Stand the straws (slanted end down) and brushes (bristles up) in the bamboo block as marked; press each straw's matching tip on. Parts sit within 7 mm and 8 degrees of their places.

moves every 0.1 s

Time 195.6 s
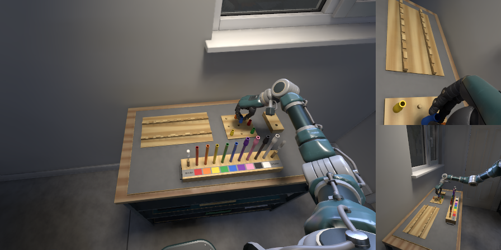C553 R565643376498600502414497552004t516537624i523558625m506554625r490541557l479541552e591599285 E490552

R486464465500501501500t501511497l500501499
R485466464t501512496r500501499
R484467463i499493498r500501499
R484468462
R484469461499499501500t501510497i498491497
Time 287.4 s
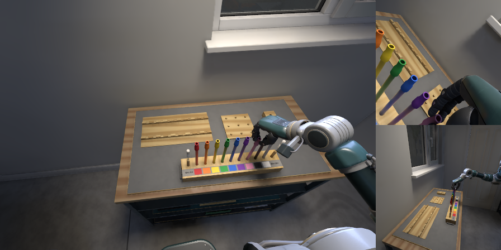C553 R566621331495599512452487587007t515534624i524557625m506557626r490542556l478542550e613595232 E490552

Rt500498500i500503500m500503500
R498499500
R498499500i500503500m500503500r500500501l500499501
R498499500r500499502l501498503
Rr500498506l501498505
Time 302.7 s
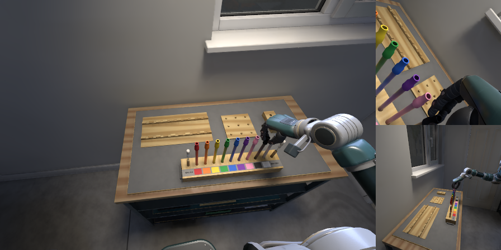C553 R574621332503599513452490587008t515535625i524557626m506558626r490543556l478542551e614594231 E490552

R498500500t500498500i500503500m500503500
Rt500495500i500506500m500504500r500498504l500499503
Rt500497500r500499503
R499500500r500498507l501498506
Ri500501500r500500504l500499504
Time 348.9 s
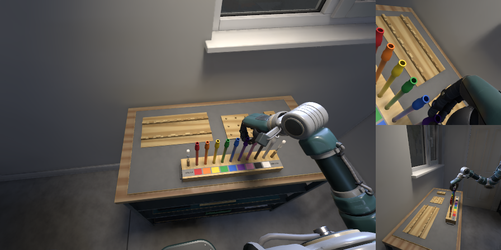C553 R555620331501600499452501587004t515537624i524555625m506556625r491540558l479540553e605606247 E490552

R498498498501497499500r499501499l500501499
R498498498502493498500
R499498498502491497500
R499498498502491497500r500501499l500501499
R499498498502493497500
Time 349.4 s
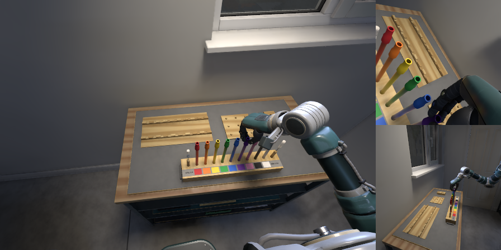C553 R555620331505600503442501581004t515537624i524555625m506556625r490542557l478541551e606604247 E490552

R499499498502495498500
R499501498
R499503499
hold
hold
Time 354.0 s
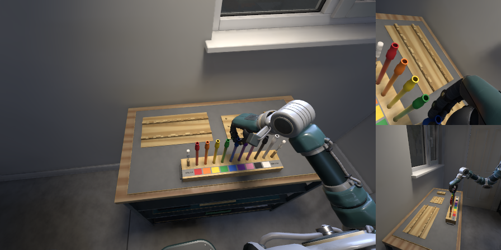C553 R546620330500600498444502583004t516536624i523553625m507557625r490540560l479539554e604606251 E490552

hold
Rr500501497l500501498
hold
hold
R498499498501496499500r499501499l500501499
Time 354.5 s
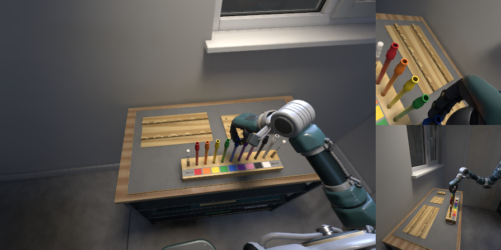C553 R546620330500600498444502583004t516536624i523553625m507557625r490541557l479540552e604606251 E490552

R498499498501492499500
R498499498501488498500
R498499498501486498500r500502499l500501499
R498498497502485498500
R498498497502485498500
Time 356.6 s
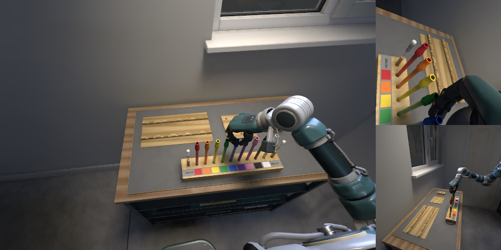C553 R545621330507600504417503555010t515533624i524556625m507560625r490543556l478542550e608600254 E490552

Ri500505500m500502500r500499502l500499501
Rr500500503l500500503
Rr500498505l500499503
Rl500500503
R498499499r500498503
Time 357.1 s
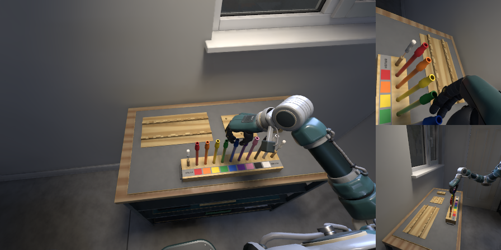C553 R545621330507600505417503555015t515531624i524561625m507562625r490541560l478541554e608600254 E490552

R499492499499500502500l500500501
R500482499498500506500r500500501
R499480499498505506500r500500501l501500501
R495485499499511504500i500501500r500500502l500500502
R491491498500516502500l501498503
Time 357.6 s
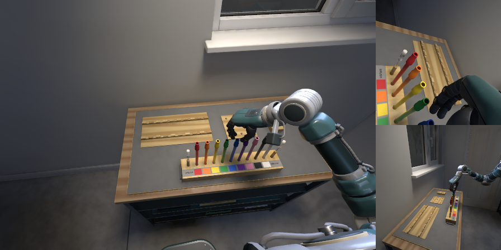C553 R544614330499600502421498561016t515531624i524561625m507562625r490541563l478541556e608600255 E490552

R489496498500518500500r500500502l501498503e493509500
R489500497500518498500r500500502l501499503
R490500498500518498500r500500502
R490500498500518498500l500500501
R490500498500518498500
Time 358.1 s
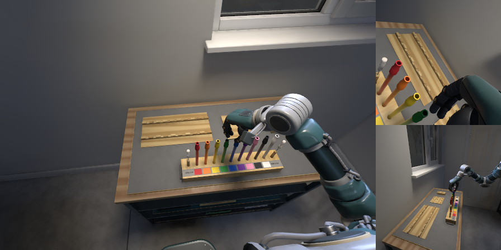C553 R540613329501600501445500584016t515531624i524562625m507562625r490541566l479539559e604604258 E490552

R490499498500516499500
R491499498500514499500
R494499498500511499500
R495499499500507499500
R497500499500504499500
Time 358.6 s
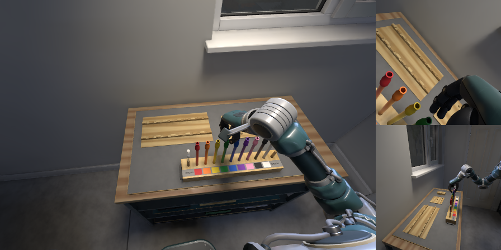C553 R536613329502600500466501594016t515531624i524562625m507562625r490541566l479539559e599608262 E490552

hold
hold
R499507498t500499500i500502500m500502500
R499514498
R499516498
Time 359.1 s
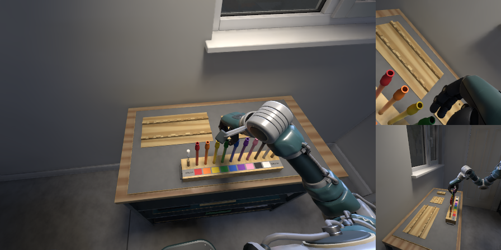C553 R536615328503600499467501594017t515531624i524563625m507563625r490541566l479539559e599608260 E490552

R499514499t500499500
R499508499
hold
hold
Rt500502500i500499500m500497500
Rt500504500i500497500m500495500
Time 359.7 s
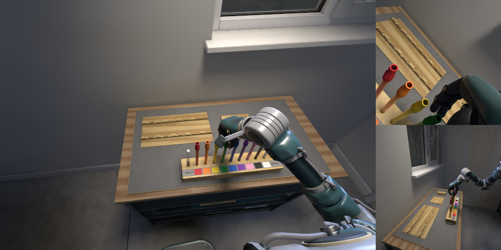C553 R536620329503600499467501595019t515530624i524564625m507564625r490541566l479539559e599609258 E490552

Rt500504500m500495500
Rt500504500i500496500m500495500
Rt500504500i500496500m500495500
Rt500504500m500495500
Rt500499500i500496500m500499499
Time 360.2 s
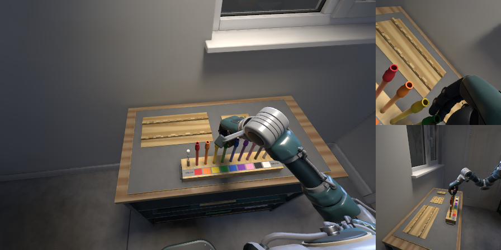C553 R536620329503600500467501594008t515535625i524558625m507557626r490541566l479539559e599609258 E490552

Ri500496500m499500499
Ri500496500
Rt500501500i500499500
Rt500507498m500498499
Rt501509498i499499499m500497499r500500497l500500497
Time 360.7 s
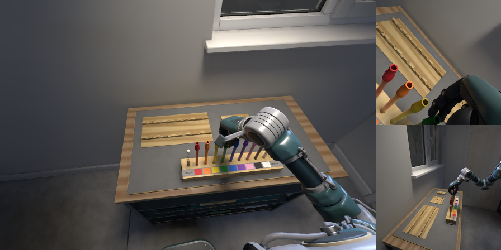C553 R536620329503600500467501594007t515535624i524556625m506557625r490541566l479539559e599609258 E490552

Rt501506498l501500497
Rt501505499i499497499r500500497
Rt500506498i499496498m500496498r500500497l501501498
Rt500507498l500500498
Rt500508498i499496499r500500497l500500498
Rr500500497l500500498
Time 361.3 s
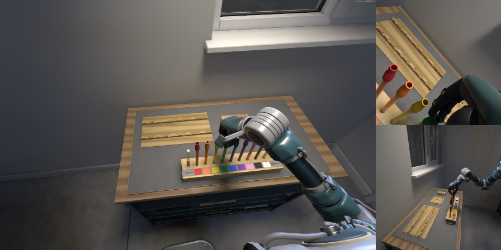C553 R536620329503600499467501594005t516536624i523556625m506556625r490540560l479540555e599609258 E490552

Rm500496499l500501498
Ri499495498r500501497l500501498
Rt500508497l500501498
R499500499500499500500t500509497m500495498
R499500499500496500500r499501499l500501499
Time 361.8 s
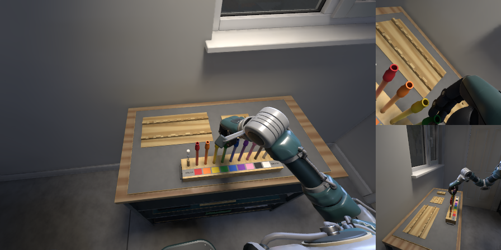C553 R536620329503600500466501594005t516536624i523556625m506556625r490541557l478541552e599609258 E490552

R499499499501493500500
R500499499501490499500t500510497r500501499
R500499498500487499500r500501499
R500499498500486499500
R500498499500486499500
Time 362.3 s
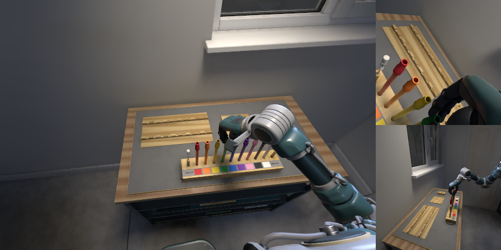C553 R536620328504600501447501585005t516536624i523556625m507556625r490543556l478542551e603605257 E490552

R500498499500486499500m499494497
R500498499501486499500t500511496
R499499499501488499500
R499499498500490500500
R500499498500493500500
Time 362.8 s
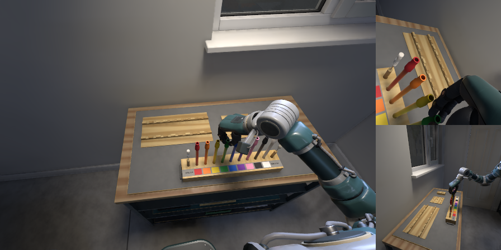C553 R537619329506600504431501572004t515536624i523556625m506555625r490543556l478542551e606601258 E490552

R500500498500497499500
R499501499500499499500
R498503499
hold
hold
hold
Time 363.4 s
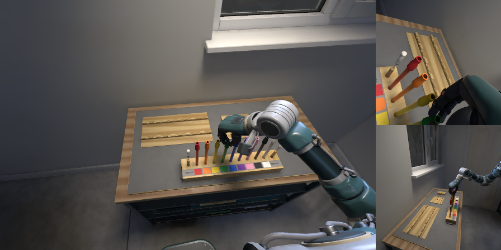C553 R537620328506600504428502570004t515536624i523556625m506555625r490543556l478542551e607601258 E490552

R499501499t500508498i500496499m500496498
R499502499t500503499i500499499m500499499
Rt500499500i500501500m500501500
R499501500t500499500i499502500m500501500
R498501500t500498500i500502500m500502500
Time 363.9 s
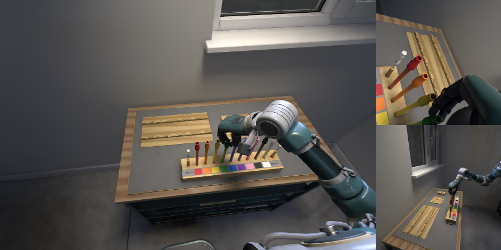C553 R537621329506600504428502570008t515534624i523557625m506557625r490543556l478542551e607601258 E490552

R498500500t500498500i500503500m500503500
Rt500497500i500503500m500503500
Rt500498500i500503500m500504500r500499501l500499501
Rt500499500r500497503l500500503
Ri500502500r500498506l501498505
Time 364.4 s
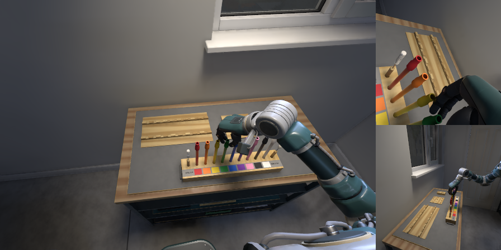C553 R536621329506600504429502570015t515532624i523561625m506562625r490540558l478541553e606601258 E490552

R499498499t500498501i500503501m500503501l500499503
R500489499500500503500r500500503l501498504e501500498
R499481499499501506500t500498500r500500502
R493481498498506506500r500500502l501499503
R486486498498512504500r500500502
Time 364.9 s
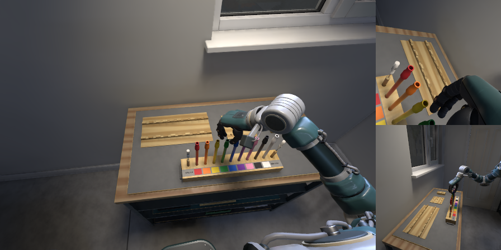C553 R535614329499600502433498574020t515529624i523564626m506564625r490540563l479539558e606601259 E490552

R481493498498514501500r500500502l500500502
R482499498498514499500r500500502
R486507498498511499500
R492513498499506499500
R496515498500503499500
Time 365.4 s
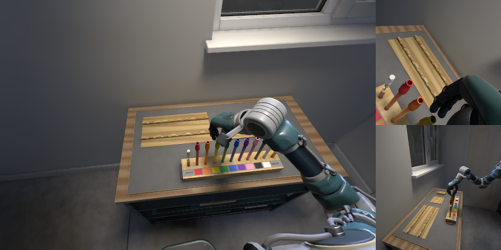C553 R528617328499600498448501585020t515529624i523564626m506564625r490540566l478539560e600606264 E490552

R498514498500501500500
R499509499
hold
hold
hold
Rt500505500i500494500m500495500
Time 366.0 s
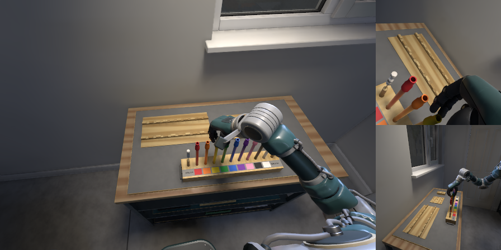C553 R528620328499600498448501585020t515529624i523563626m506564625r490540566l478539560e599607262 E490552

hold
Ri500494500m500494500
Rt500504500i500494500m500494500
Rt500504500i500494500m500495500
Rt500499500i500494499m500494499
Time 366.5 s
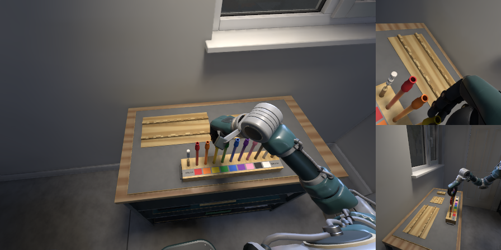C553 R528620328499600498448501585006t515534625i524555626m506556626r490540566l478539560e599607262 E490552

Rt500504498i499497498m500498498l500500499
Rt501510497i499497498m500497498r500501498l501501498
Rt502516495i499497498m500497497r500500497l501500497
Rt502513496i499495498r500500497l501501497
Rt501512496m500494497r500500497
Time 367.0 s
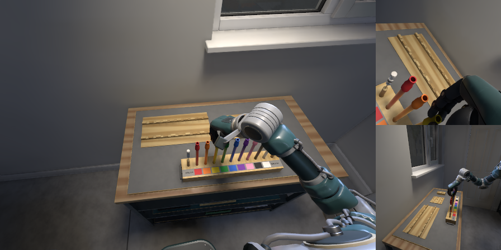C553 R528620328499600498448501585005t515536624i524554625m506557625r490540563l479540557e599607262 E490552

Rt501511497i498494498r500500497l500500498
Rr500500497l500500498
hold
Rr500501497l500501498
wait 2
R498498497502499498500m499493497r500501498l500501498
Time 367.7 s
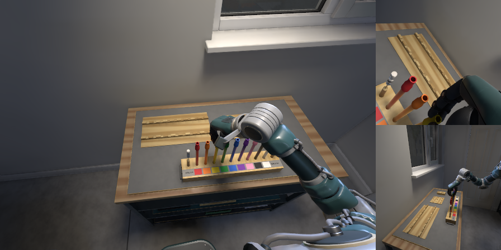C553 R528620328499600498448501585005t515536624i523555626m507557625r490541558l479541553e599607262 E490552

R497497496504499496500
R498498496504499495500
R498499497503499497500r499501499
R499501499502500498500
R498503499
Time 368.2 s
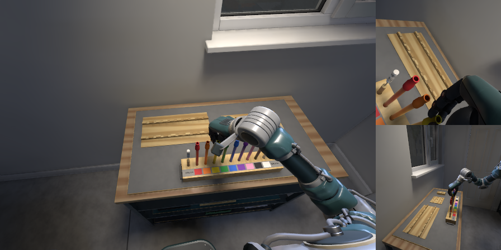C553 R528620327505600504447500585004t515536624i523555626m506556625r490542556l478542551e599607262 E490552

hold
hold
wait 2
R500501499
hold
hold
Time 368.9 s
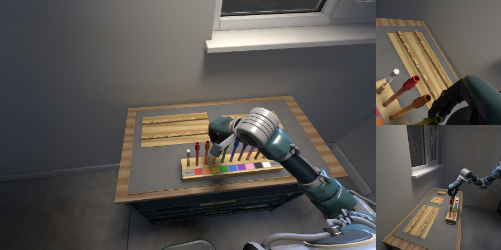C553 R528620328505600504447500585004t515536624i523554626m506556625r490542556l478542551e599607262 E490552

hold
R499502499t500506498i500497499m500497499
Rt501500500i500499500m500499500
Rt500499500i500501500m500501500
R498502499t500498500i499502500m500502500
Rt500498500i500503500m500503500
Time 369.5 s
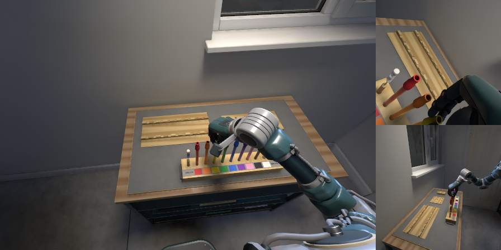C553 R528621328506600504447500585008t515534624i523556626m506557625r490542556l478542551e599607262 E490552

Rt500498500i500503500m500503500
Rt500497500i500504500m500504500
R499499499t500499500i500505500r500498503l500499503
Rt500499500r500498506
Rr500499505l501498506
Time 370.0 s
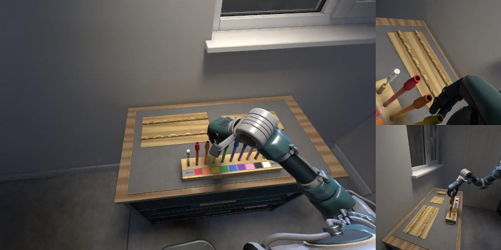C553 R527621328505600504447500585016t515531624i523562626m506562625r490541559l478541553e599608262 E490552

R499498499r500500503
R499491500500500503500r500500502l500500503
R499484500499500505500r500500502l500500502
R500482500499500506500r500500502
R500485499499500505500r500500502
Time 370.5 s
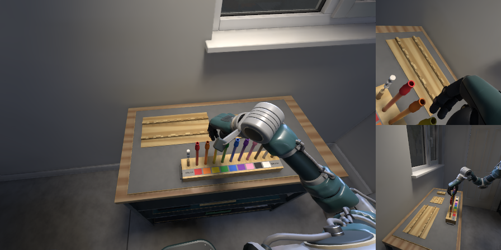C553 R527616328499600503447498585016t515531624i523562626m506562625r490540564l478539558e600606263 E490552

R499491499r500500502l501500501
Rr500500502
hold
hold
R506495504500499500500t500498500i500503500m500503500
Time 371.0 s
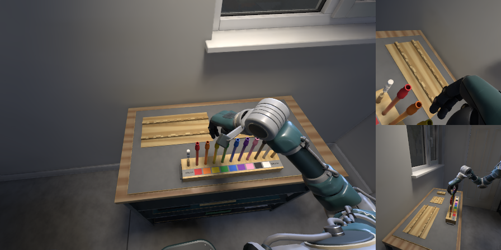C553 R527614328497600502447497585016t515531624i523562626m506562625r490540566l479539559e600606264 E490552

R513491510500498500500t500492500i500508500m500508500
R519487515500497500500t500487500i500513500m500513500
R523484519500497500500t500488500i500511500m500511500
R526482521500497500500
R527482522500496500500
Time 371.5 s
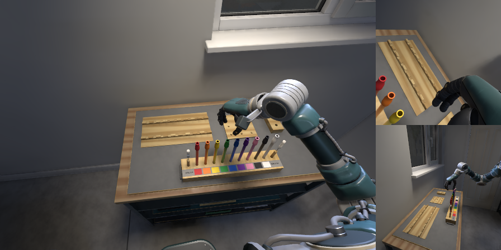C553 R538607337497600502443497582043t515518624i523576626m506576625r490540566l479539559e605599266 E490552

R527482521500496500500
R526482521500497500500
R524483519501497500500
R521485517501497500500
R516489512500498500500
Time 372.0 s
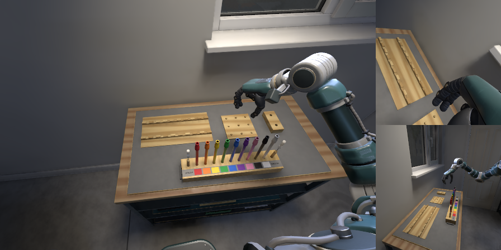C553 R552598348497600502438496578045t515517624i524576626m506576625r490540566l479539559e608592270 E490552

R510492508500499500500
R505496503
R501498500
hold
hold
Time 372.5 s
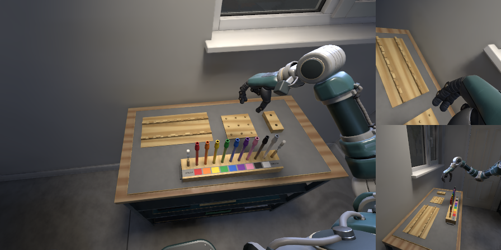C553 R555596351497600502437496578045t515517624i524576626m506576625r490540566l479539559e608590271 E490552

R501506491500501499500t500504500i500496500m500497500e501505491
R505514483500504498500t500509500i500491500m500491500
R510522473499507498500t500503500i500496500m500497500
R513527466499508498500t500506499i500497499m500497499r500500499l500500499e507513457
R513529465499508498500t500501500i500497500m500497500r501500500l500499500e501518455
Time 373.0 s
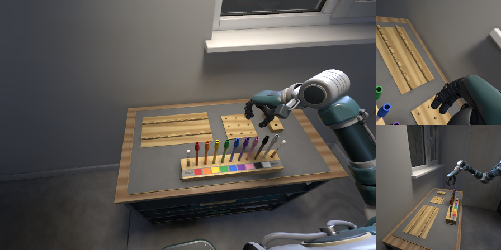C553 R560606339500600501445499584032t515524624i523570625m506571625r490540565l479539559e611594258 E490552

R511528469499508498500t500504500i500495500m500495500r500500501
R507525479500505498500m500496500r500500501
R503522489500503498500t500504500i500497500m500496500
R501519496t500501500m500499500
R500515499t500505499i500496499m500497499r500500499l500501499
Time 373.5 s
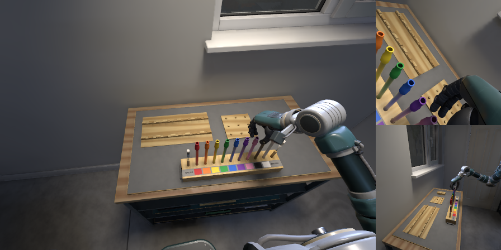C553 R564619332502600501452500588022t515527624i524565626m506565625r490540566l479539560e609601243 E490552

R499508499t500501500i500499500m501500500r500500499l500501500
Rt500504499i500498499m500498499
Rt500500501i500501500m500500501r500500501
Rt500502500i500499500m500499500r500500501
Rt500506498i500497499m500497499r500500498l501500498
R499500499t500499500i500501500m500501500r499500500l501500500
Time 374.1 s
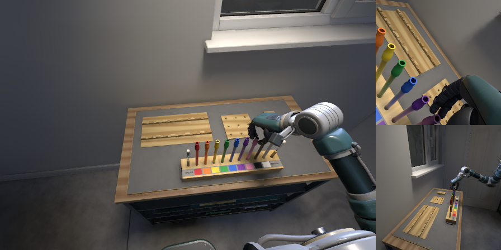C553 R564620332502600501452501588013t515533623i524561624m506562624r490540565l479539559e608602243 E490552

Rt500502501i500497501m500496501r500500501
Ri500498501m500497501r500500501
Rt500503500i500496500m500495500
Rt500505500i500494500m500494500
Rt500505500m500495500
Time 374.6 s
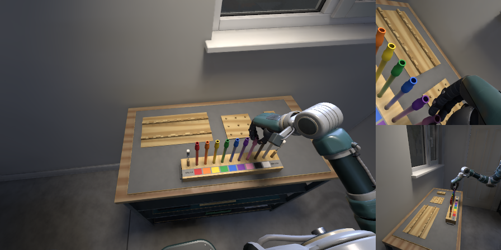C553 R564620332502600501452501588008t515535624i524558626m506558626r490540566l479539559e608602243 E490552

Rt500502500i500495500m500495500
Rt500504499i499498499m500498499
Rt501509497i499497498m500497498r500500498l500500498
Rt501514495i499496498m500496497r500500497
Ri499495498m500495497r500500497l500500497
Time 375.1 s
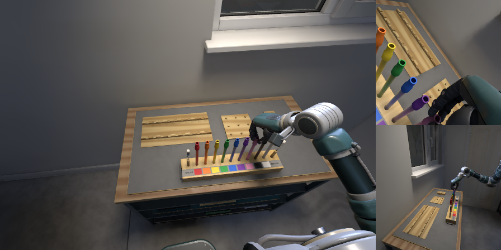C553 R564620332502600501452501588005t515537624i524556626m506556626r490540564l479539558e608602243 E490552

Ri499493498m499493497r500500497
Rr500500497l501501498
Rr500500497l501501498
hold
Rt501512496r500501497l500500498
hold
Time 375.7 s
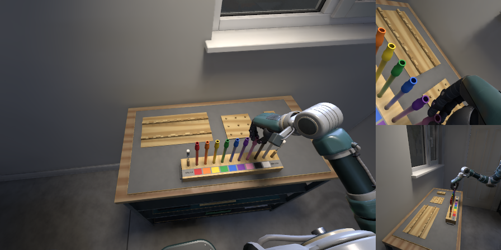C553 R564620332502600501452500588003t515537624i524556626m505555625r490540560l479540554e608602242 E490552

Rr500501497l500500498
hold
hold
R500498499502499499500r500501499l500501499
R500497499503499497500
